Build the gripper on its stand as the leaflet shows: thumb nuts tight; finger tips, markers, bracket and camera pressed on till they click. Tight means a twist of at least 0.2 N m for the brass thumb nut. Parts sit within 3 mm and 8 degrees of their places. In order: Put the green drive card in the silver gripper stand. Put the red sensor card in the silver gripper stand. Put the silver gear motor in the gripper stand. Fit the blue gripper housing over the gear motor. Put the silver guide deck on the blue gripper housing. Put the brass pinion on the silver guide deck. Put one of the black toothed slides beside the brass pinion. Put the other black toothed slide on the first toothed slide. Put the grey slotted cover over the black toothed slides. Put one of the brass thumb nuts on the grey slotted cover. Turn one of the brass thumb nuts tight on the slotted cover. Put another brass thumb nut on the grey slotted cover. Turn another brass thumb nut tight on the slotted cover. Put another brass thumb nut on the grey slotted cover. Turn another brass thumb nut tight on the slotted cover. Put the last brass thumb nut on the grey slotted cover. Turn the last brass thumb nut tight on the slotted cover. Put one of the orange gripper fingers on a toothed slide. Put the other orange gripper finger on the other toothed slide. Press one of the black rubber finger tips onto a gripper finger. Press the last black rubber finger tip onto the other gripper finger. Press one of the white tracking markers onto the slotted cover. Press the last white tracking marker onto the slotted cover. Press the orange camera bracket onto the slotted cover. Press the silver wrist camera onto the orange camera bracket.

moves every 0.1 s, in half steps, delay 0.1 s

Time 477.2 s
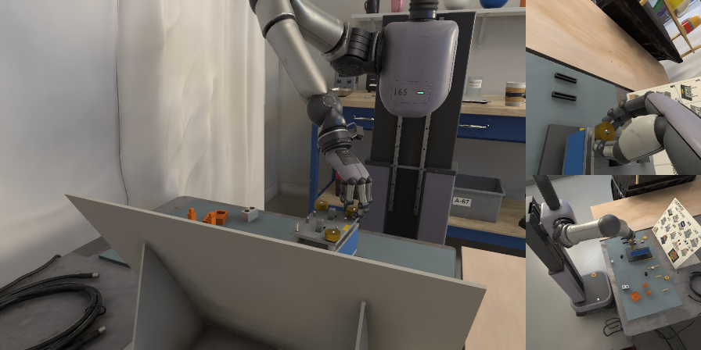C518 R543571412500600500540500408021t512522605i520555606m505554606r492534555e504472474

Rt502514497i499492498m500496497r500500498
Rt501515496m500495497
R502498502500504502500r500500497
R502498500500524502500
R502498500500548500500r500500498
R502498500500582500500t503513497r500500498
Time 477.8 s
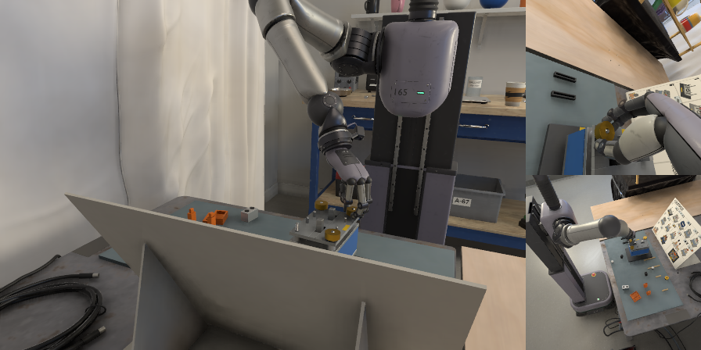C518 R543571412499600500536501407018t511524604i520555606m506554605r492534552e504472475

R502500500498608500500
R504498501498626502500i498492498r500500498e509548455
R504498499498632502500t503516495i498491497m499493497r500500498
R504498499500634502500t503518495
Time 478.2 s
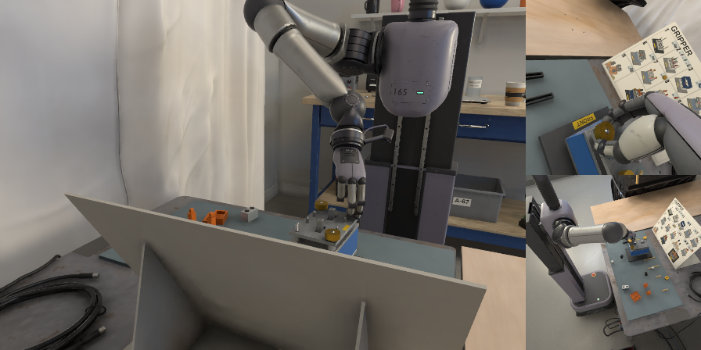C518 R543571412500600500478500402018t512523605i520554606m506554605r492534550e502480472

R502498498500634502500t503519494i499491497m499493497r500501498
R502498498500634502500t504519494e558536428
R502498498500634502500
R503498496500634502500
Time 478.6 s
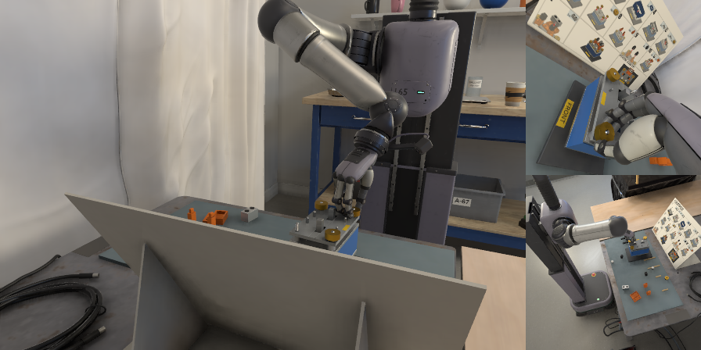C518 R543571412500600500414500449018t511523605i520553605m505553605r492534548e510486459

R503498496500634502500r500501499
R503498496500634502500e542530464
R501498496500634502500e539522469
R501498496500634502500e531514478
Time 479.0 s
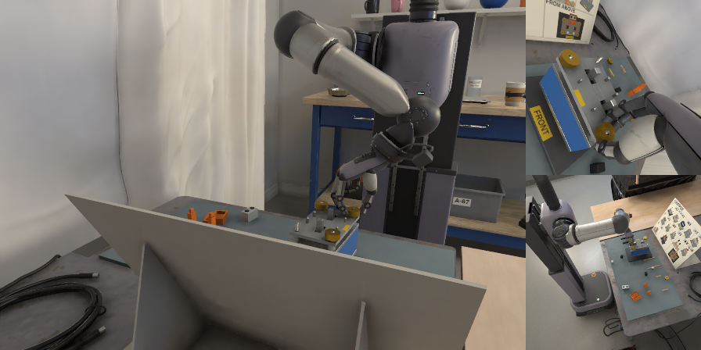C518 R543571413500600500404500527018t510523605i520553605m505553605r492535547e518493451

R501498496498630502500
R499498496498612500500
R499498496498586500500t506518494i498491497
R498498498500552500500
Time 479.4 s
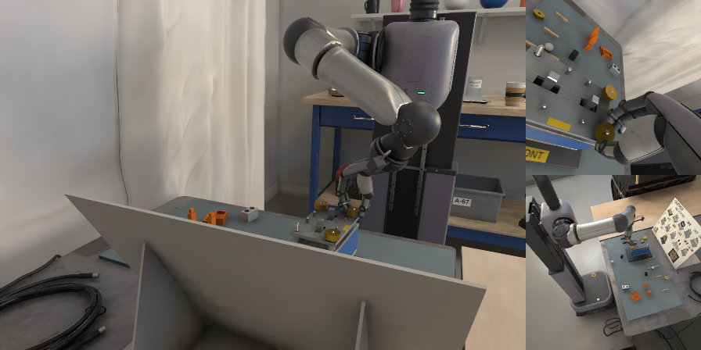C518 R543571412499600500450500587018t510524604i520554605m505554605r492536547e522496448

hold
hold
R498498498
R498498498498502500500t507518495m500492497
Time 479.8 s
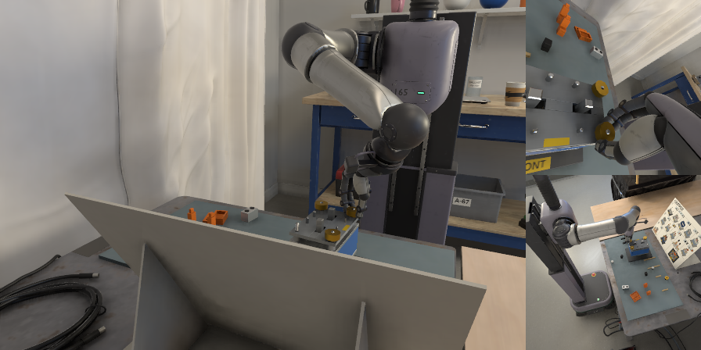C518 R543571412499600501471499596018t510524604i520554605m505554605r492536547e521498449

hold
hold
R498498498498512500500t508522493i498488496m500490496
R498498498498528500500t509531486i498483493m500486493
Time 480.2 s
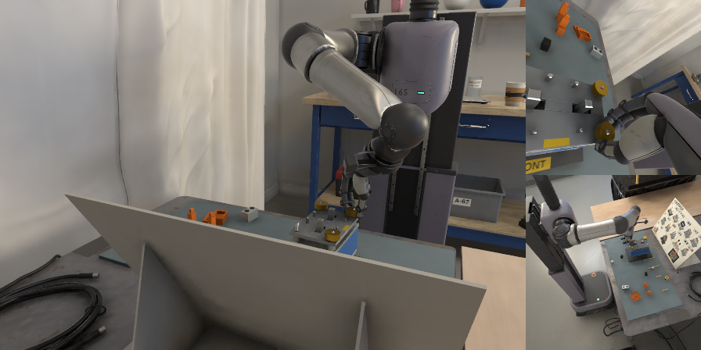C518 R543571412500600501472499596018t510524604i520554605m505554605r492536547e521498449

R498498498498548500500t509533485i497482493m499485493
R496498497498560502500t509533484i497481492m499484492
R495498497500558502500
R496498499500548500500
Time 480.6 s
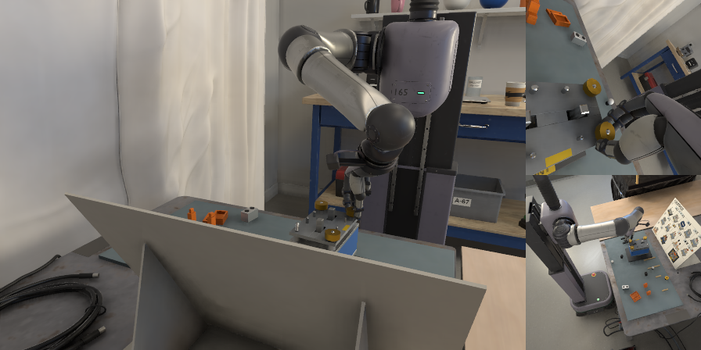C518 R543571412500600500499500600016t510525604i520554605m504554605r492536547e519499450

R496498499498530500500
hold
Rt513533484i497482493m499483492
hold
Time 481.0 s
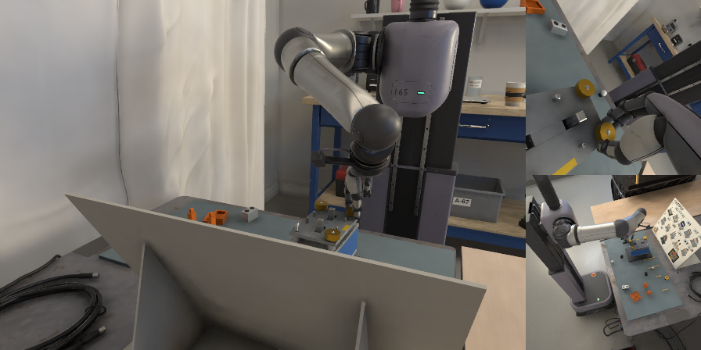C518 R543571412500600501515499599016t508525604i520553605m505554605r492536547e517500451

hold
R496498499500532502500
R494498501498556502500t513533484i495480492m502487494
R494498501498552500500
